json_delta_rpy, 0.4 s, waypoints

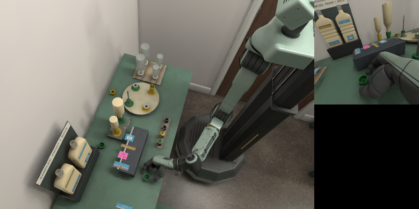R 426 504 25, 41 64 -65, 84 -54 0, 28, tips 19 24 149, 20 89 150, 8 52 90, -13 48 80. Base. Camera 375 775 1361, 7 -46 -88, -97 -25 5

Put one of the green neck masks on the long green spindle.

{"arm": {"position": {"x": 3.3, "y": 4.7, "z": -4.8}, "rotation": {"roll": 0.0, "pitch": 0.0, "yaw": 0.5}, "grip": 0.17, "thumb": {"thumb_x": 0.0, "thumb_y": 5.7, "thumb_z": 0.0}, "index": {"index_x": 0.1, "index_y": -8.0, "index_z": 0.1}, "middle": {"middle_x": 0.0, "middle_y": 0.0, "middle_z": -0.2}, "ring": {"ring_x": 0.0, "ring_y": 0.0, "ring_z": 0.1}}, "base": {"forward": 0.1, "left": 0.0, "turn_left": 0.0}}
